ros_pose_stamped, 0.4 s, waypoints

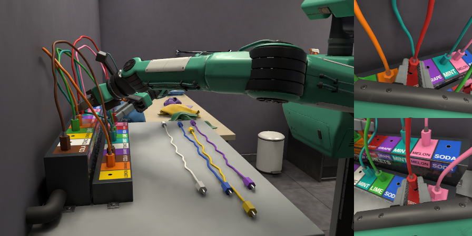R 758 -176 94, 78 41 -47, 47 -88 1, 19. L 852 -16 158, 78 -41 -47, -47 -88 0, 19. Base. Camera 727 880 335, -16 -96 -23, -99 17 0
right_pose: {position: {x: 0.7578, y: -0.1761, z: 0.0938}, orientation: {x: -0.832, y: -0.210, z: -0.498, w: 0.123}}
right_gripper: {position: 0.0195}
left_pose: {position: {x: 0.8515, y: -0.0164, z: 0.1579}, orientation: {x: 0.833, y: -0.206, z: 0.499, w: 0.124}}
left_gripper: {position: 0.0195}
base: {forward: 0.0000, left: 0.0000, turn_left: 0.000}

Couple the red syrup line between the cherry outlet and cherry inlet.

right_pose: {position: {x: 0.7591, y: -0.1761, z: 0.0896}, orientation: {x: -0.832, y: -0.211, z: -0.498, w: 0.123}}
right_gripper: {position: 0.0000}
left_pose: {position: {x: 0.8519, y: -0.0172, z: 0.1528}, orientation: {x: 0.832, y: -0.206, z: 0.499, w: 0.123}}
left_gripper: {position: 0.0005}
